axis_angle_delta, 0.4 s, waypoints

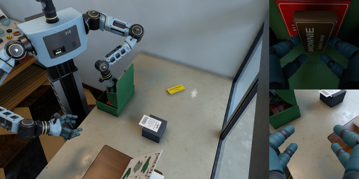R 489 -196 192, 23 84 -50, 96 -26 0, 64, tips 19 -40 131, 19 40 131, -19 40 131, -19 -40 131. L 377 152 81, 39 16 -90, -36 93 1, 42, tips 19 29 131, 19 -29 131, -19 -20 129, -19 20 129. Base. Camera 1074 -334 1024, -50 46 -73, 67 74 0

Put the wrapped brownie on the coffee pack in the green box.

right position: 0.0 0.0 0.0; rotation: 0.90 -0.37 0.24 0.1; thumb: 0.0 0.0 0.1; index: 0.0 0.0 0.0; middle: 0.0 0.1 -0.1; ring: 0.0 0.0 0.0
left position: -0.4 -0.3 -3.5; rotation: 0.16 -0.98 -0.10 1.7; gripper: 2.7; thumb: 0.0 -0.5 -0.1; index: 0.0 0.9 -0.2; middle: 0.0 0.0 0.0; ring: 0.0 0.0 0.0
base: 0.0 0.0 0.0
